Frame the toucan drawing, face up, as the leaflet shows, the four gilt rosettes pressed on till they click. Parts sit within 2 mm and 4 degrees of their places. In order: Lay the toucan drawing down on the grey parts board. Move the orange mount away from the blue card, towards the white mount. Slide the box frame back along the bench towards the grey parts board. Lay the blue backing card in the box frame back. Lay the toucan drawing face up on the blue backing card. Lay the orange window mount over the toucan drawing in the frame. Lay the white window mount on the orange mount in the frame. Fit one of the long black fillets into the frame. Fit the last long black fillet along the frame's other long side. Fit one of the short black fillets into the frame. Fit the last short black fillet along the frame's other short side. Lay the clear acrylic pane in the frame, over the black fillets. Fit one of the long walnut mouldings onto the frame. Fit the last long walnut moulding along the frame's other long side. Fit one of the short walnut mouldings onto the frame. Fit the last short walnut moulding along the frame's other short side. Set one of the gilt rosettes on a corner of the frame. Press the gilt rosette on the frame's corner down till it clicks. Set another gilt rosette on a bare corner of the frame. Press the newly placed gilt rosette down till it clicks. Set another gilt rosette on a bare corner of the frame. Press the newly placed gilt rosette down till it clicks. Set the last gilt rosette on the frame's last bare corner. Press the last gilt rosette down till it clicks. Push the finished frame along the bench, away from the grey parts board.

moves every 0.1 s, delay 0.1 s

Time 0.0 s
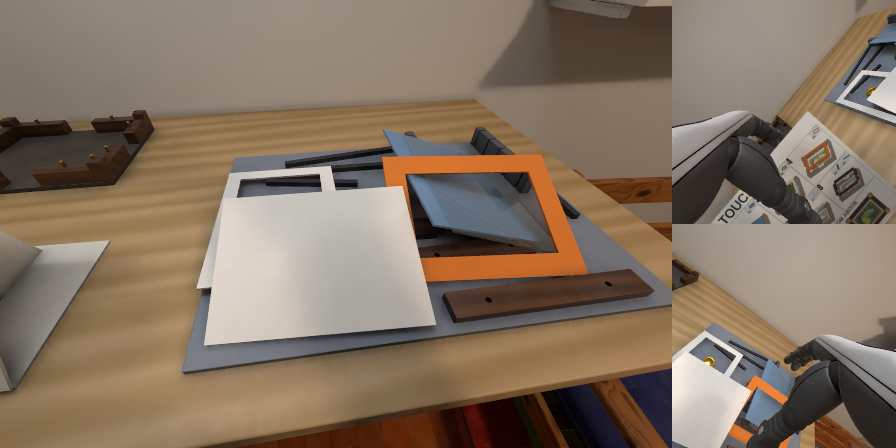C544 R509481298500600500505500600096t515488623i521606624m504606625e567474264 L399492285500600500494500400096t515512623i521394624m504394625e371497219 E503544

hold
R500498499 L500498499
R500492498e499493497 L500493498e501492496
R500485497501500500500e499487495 L500486497501500500500e501484493
R500479496e498482494 L500479497e501477491
R500476498e496480493 L500475498e503472492
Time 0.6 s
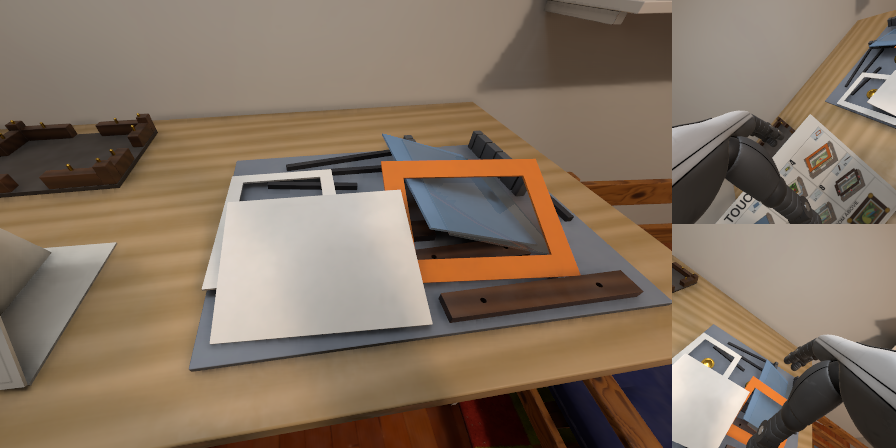C544 R509480299500600501505499600096t515488623i521606624m504606625e567475265 L399492286500600501494501400096t515512623i521394624m504394625e372497220 E503544

R499473500e494478492 L500473500e505469492
R500475500e496479492 L500475500e503471492
R500477499e497479493 L500477499e502473493
R500478500e498480493 L500478500e502474493
R500478500e497480493 L500478500e502474493
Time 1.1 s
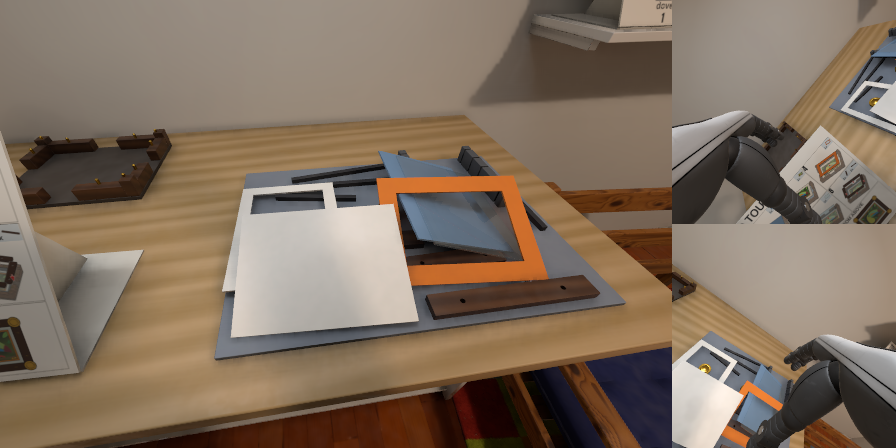C544 R509479305500600501505499600096t515488623i521606624m504606625e565476268 L399491293500600501494501400096t515512623i521394624m504394625e374494222 E503544

R500480500e499480494 L500480500e501476494
R500479501e498480493 L500479500e501475494
R500479501e498480493 L500479501e502475494
R500480501e498481494 L500480501e502475495
R500481501e498481494 L500481501e501476495
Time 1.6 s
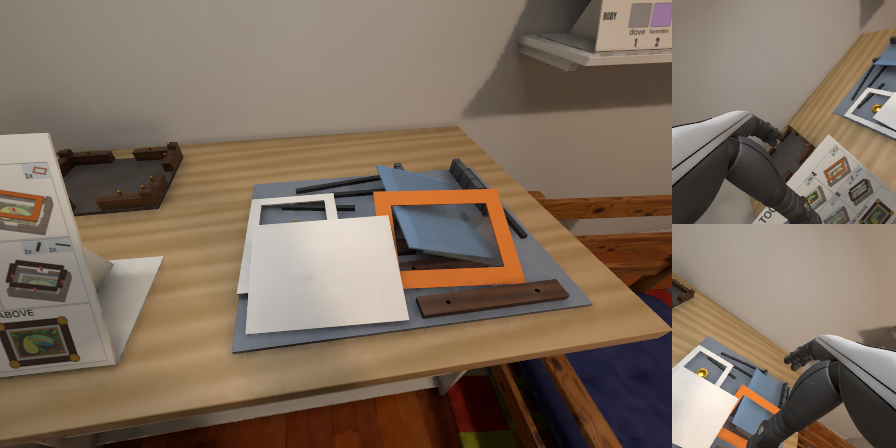C544 R510480313500600501505499600096t515488623i521606624m504606625e563476271 L399492300500600501494501400096t515512623i521394624m504394625e376491226 E503544

R500481502e498481494 L500481501e501476496
R500480501e497481494 L500480501e502476497
R500481502e497482495 L500481502500500500500e502476497
R500486502e500483497 L500485503e500479497
R500492502499500500500e502487499 L500491503e498485498
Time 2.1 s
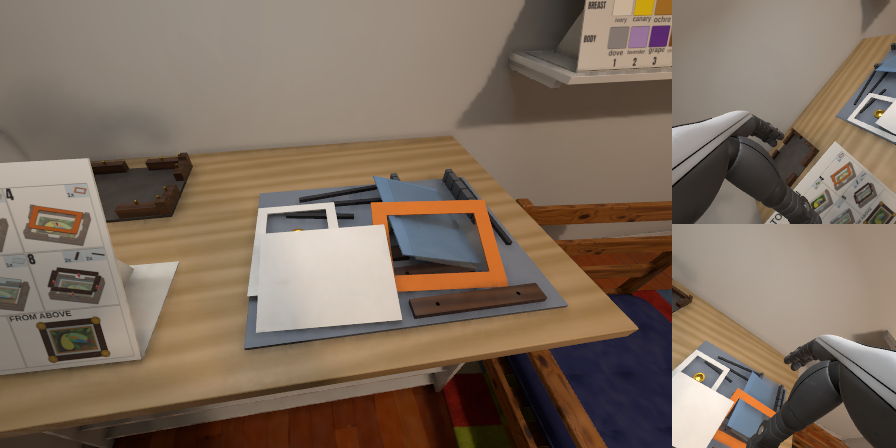C544 R510481319500600501505499600096t515488623i521606624m504606625e562478274 L400493307500600501494501400096t515512623i521394624m504394625e377489230 E503544

R500498502
R500500502 L500501501
L500501501499500500500
hold
hold
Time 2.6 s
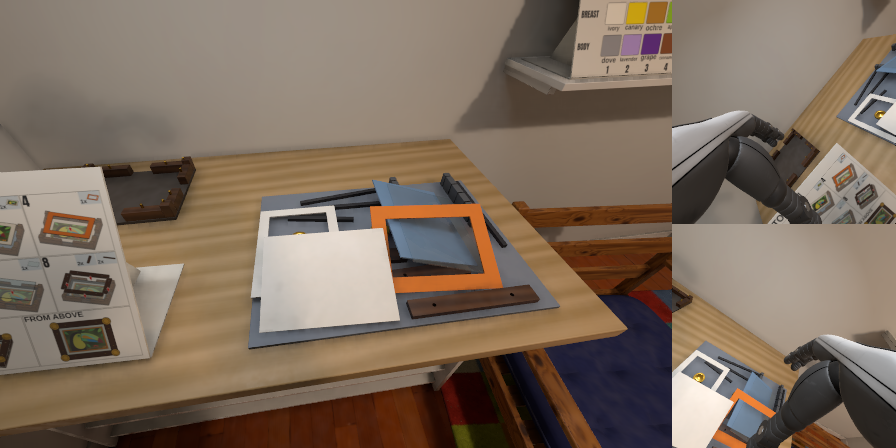C544 R510483321500600500505500600096t515488623i521606624m504606625e563479275 L400495308500600500495500400096t515512623i521394624m504394625e377490231 E503544

hold
hold
Ri501500500m501500500
Ri502500500m502500500
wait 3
Ri501500500
hold
B500501502
B497505514
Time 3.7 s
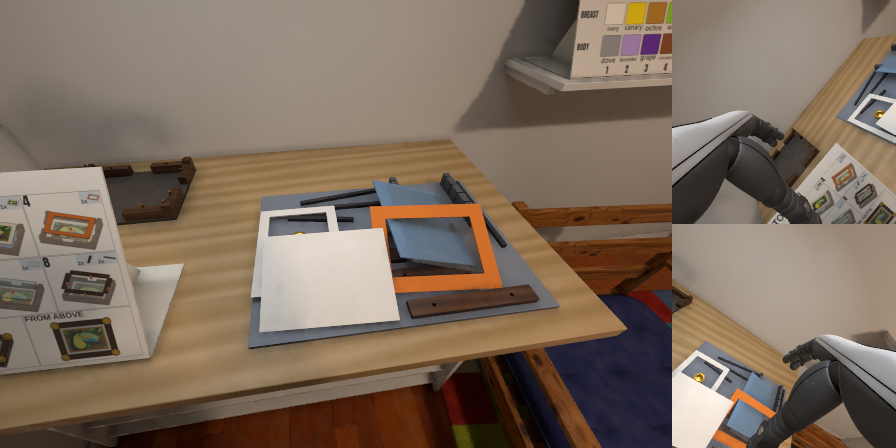C544 R510483321500600500505500600096t515488623i524605624m506606625e563479275 L400495308500600500495500400096t515512623i521394624m504394625e376490231 E503544

B493512532
B490518548
L496500498 B489521555
R499500500 B489519552
B492514539
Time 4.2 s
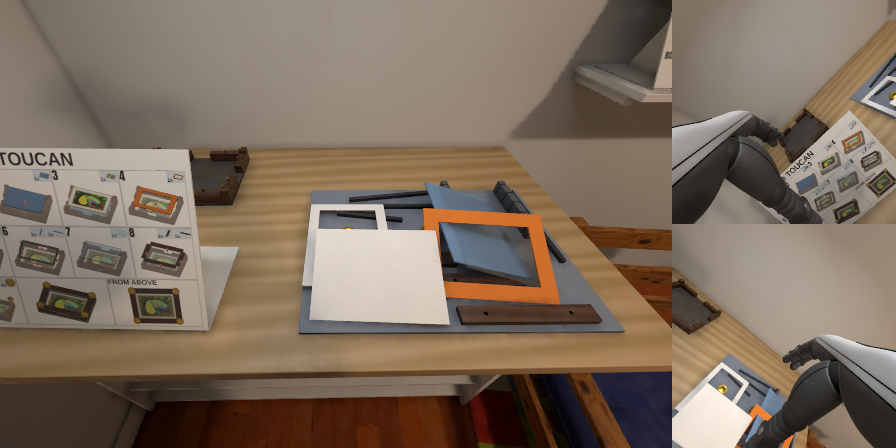C544 R510483321500600500505500600096t515488623i524605624m506606625e563479275 L400495308501600500494500400096t515512623i521394624m504394625e377490231 E503544

B496507520
hold
hold
hold
hold
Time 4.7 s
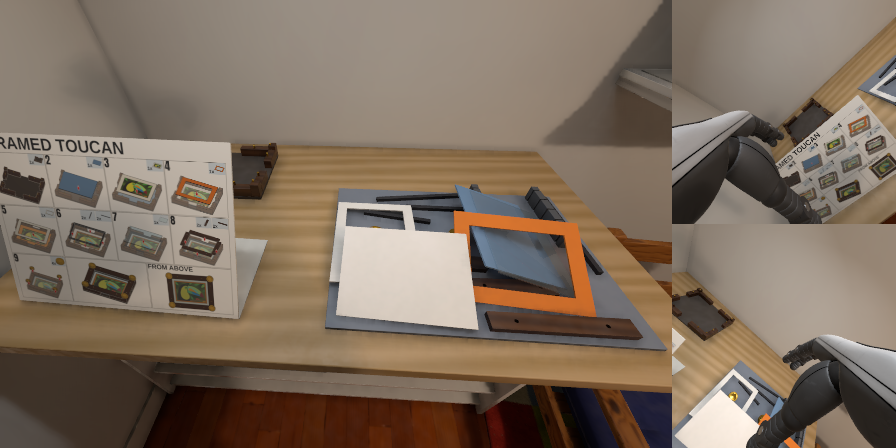C544 R510483321500600500505500600096t515488623i524605624m506606625e562479275 L400495308500600500494500400096t515512623i521394624m504394625e376490231 E503544

hold
hold
hold
R499500500
R497502499499499501500
R494504499497499504500
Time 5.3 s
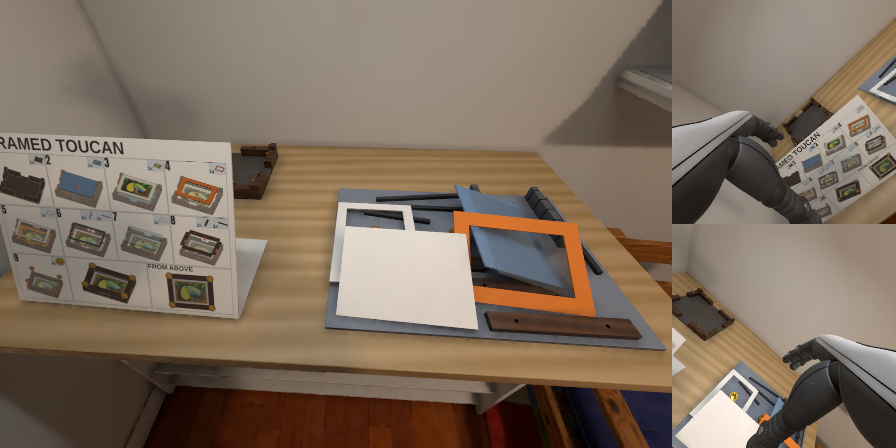C544 R510483321500600499505501600096t515488623i524605624m506606625e563479275 L400495308500600500495500400096t515512623i521394624m504394625e377490231 E503544

R491507498495498506500
R487509497494498508500e502504504
R482512495492497510500e502505505
R480513493489497513500e502507507
R477513491487497515500e502509509
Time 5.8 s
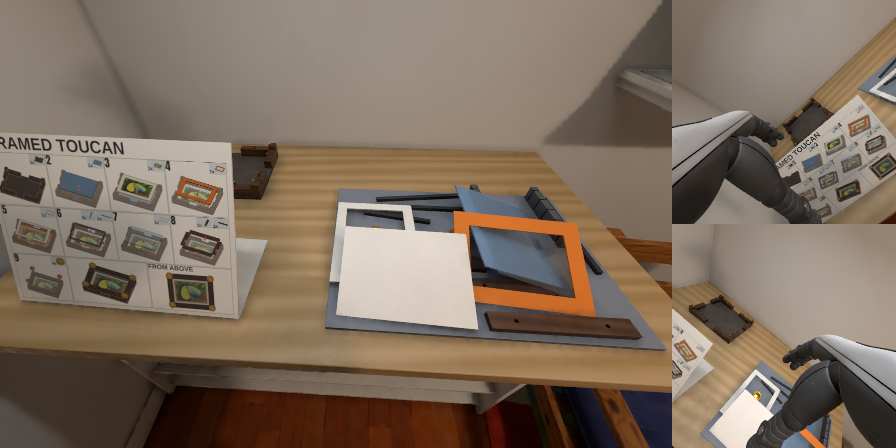C544 R501488318484598486499514599096t515488623i524605624m506606625e563482278 L400495308500600500495500400096t515512623i521394624m504394625e377490231 E503544

R474513488484497517500e502511511
R472511484481497518500e502512511
R471509481478498520500e503514512
R471505478475499521500e504516513
R472499476471500522500e503518514
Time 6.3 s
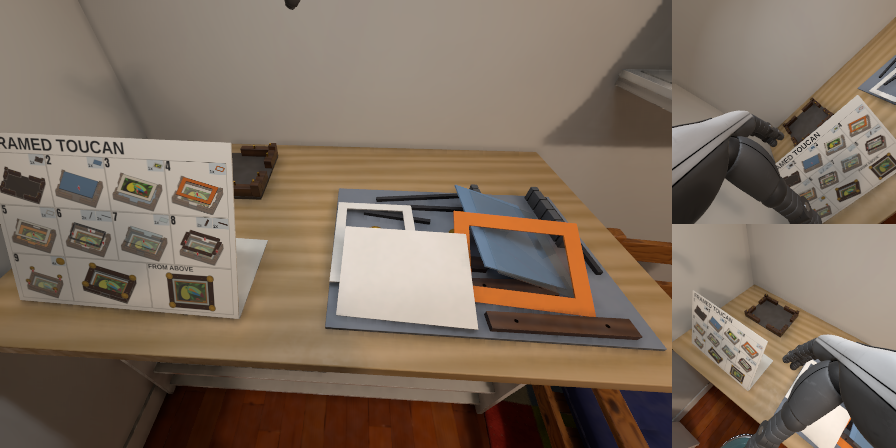C544 R485493308455576452485546587096t515488623i524605624m506606625e564488284 L400495308500600500494500400096t515512623i521394624m504394625e377490231 E503544

R474493474466501522500e503519514
R477487474462501522500e504521514
R482479476458501521500e504522514
R487472480454501519500e504526514
R493465487449501517500e504525513
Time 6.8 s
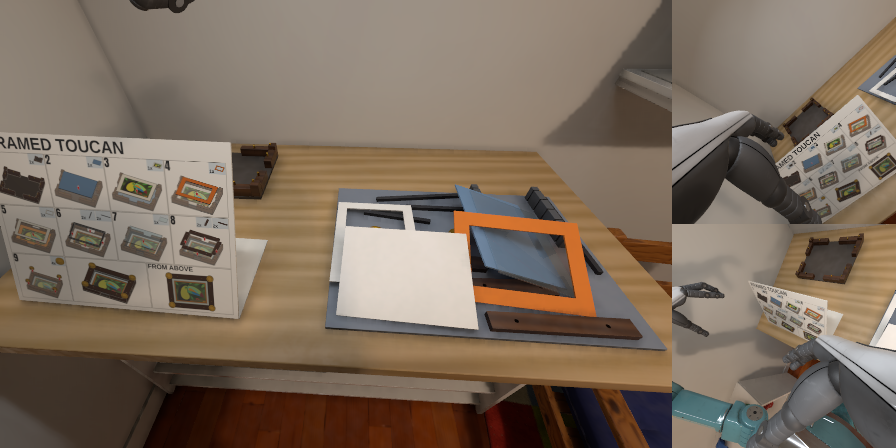C544 R473482294437507423462583540096t515488623i524605624m506606625e566499291 L400495308500600500494500400096t515512623i521394624m504394625e377490231 E503544

R499460495445500515500e505527512
R506458505443498513500e505529512
R511457517440496511500e504529511
R515458529437494508500e506528508
R517462540435492506500e506526507
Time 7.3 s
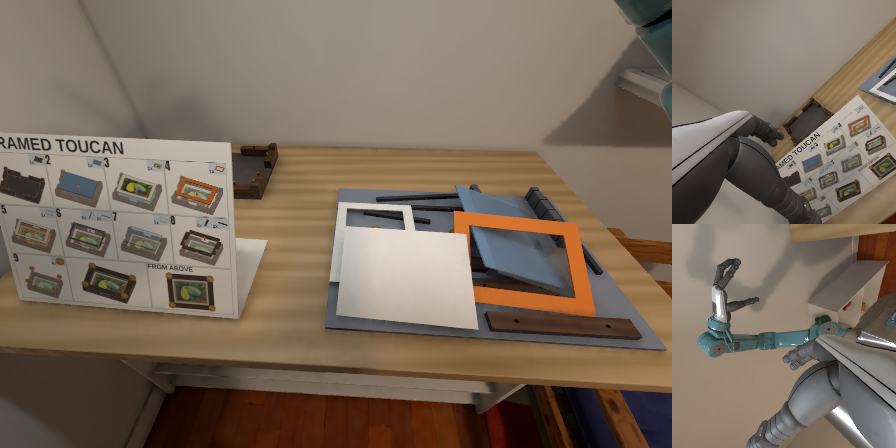C544 R477456300446426461445567450096t515488623i524606624m506606625e568513296 L400495308500600500494500400096t515512623i521394624m504394625e377490231 E503544

R517469549434490504500e505524506
R513478556432488501500e507519503
R506489558431488497500e509511501
R498501555434488494500e509505499
R491514548437489492500e509499498
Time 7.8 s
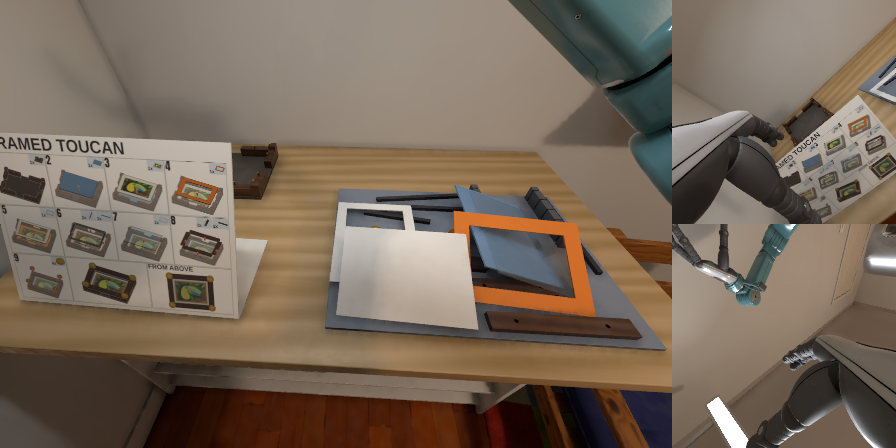C544 R481447331443433548460472413096t515488623i524605624m506606625e572521298 L400495308500600500494500400096t515512623i521394624m504394625e376490231 E503544

R487525540441490490500
R486536532443492488500
R487546526445494487500
R490555522446497487500
R494565522447501486500
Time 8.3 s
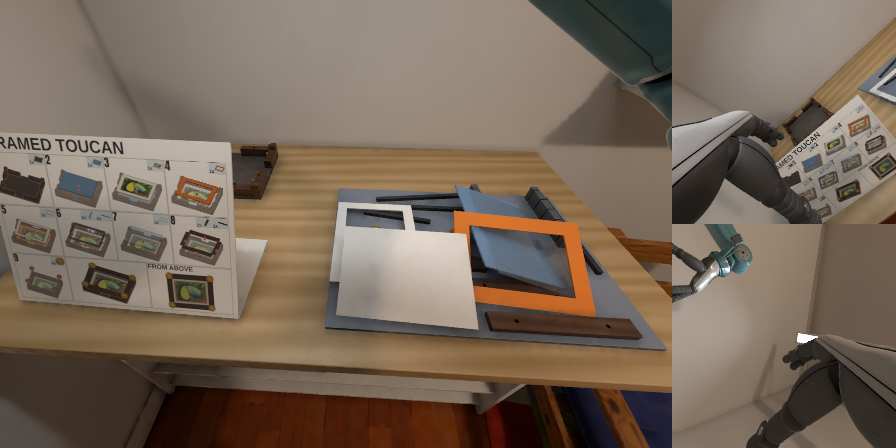C544 R475467348429506570458417464096t515488623i524606624m506606625e576518296 L400494308500600500494500400096t515512623i521394624m504394625e377490231 E503544

R500572521448505485500
R509577521450509484500e501493498
R518579520453512484500e501494498
R527578519456516484500e499494499
R533576516459518483500e497497500
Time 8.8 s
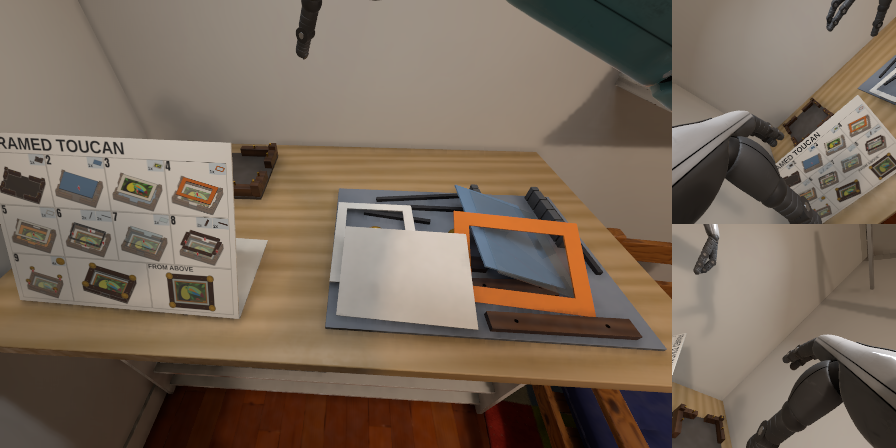C544 R480510358448576539439436546096t515488623i524606624m506606625e577515295 L400495308500600500495500400096t515512623i521394624m504394625e377490231 E503544

R539571513462520483500e495497501
R543564509465521483500e494498501
R546556504468522484500e494497501
R546548500471522485500e494497501
R545539497474521486500e495500501
